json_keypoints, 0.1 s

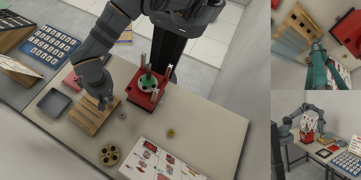R 618 -44 129, -1 0 -100, -100 9 1, 20. Base. Camera 755 191 754, -35 -21 -91, -50 86 -1
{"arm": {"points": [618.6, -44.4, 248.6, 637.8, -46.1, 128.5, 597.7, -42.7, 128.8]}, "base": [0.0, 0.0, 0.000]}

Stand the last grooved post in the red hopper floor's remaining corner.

{"arm": {"points": [619.2, -45.4, 275.8, 627.4, -45.2, 155.7, 607.4, -43.6, 156.0]}}
